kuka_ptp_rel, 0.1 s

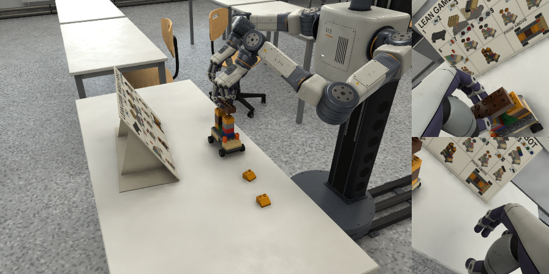R joints 77 58 -72 126 55 -85 66, 509 -211 923, 0 0 -100, 100 -2 0, 43, tips 15 17 124, 24 76 126, 7 76 125, -10 40 66, -21 39 60. L joints 74 17 -63 96 41 -98 62, 602 16 940, -1 0 -100, -100 1 1, 25, tips 15 -25 124, 24 -66 125, 5 -66 125, -10 -42 56, -22 -42 51. Torso joints 601. Base. Camera 1066 959 1455, -32 -78 -53, -92 39 -2

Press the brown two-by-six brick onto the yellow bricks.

R: PTP_REL {A1 -0.06, A2 0.17, A3 0.02, A4 0.03, A5 0.02, A6 0.15, A7 -0.06}
R: GRIP(43.5)
L: PTP_REL {A1 -0.34, A2 -0.19, A3 -0.31, A4 -0.17, A5 -0.42, A6 0.32, A7 0.16}
L: GRIP(10.6)
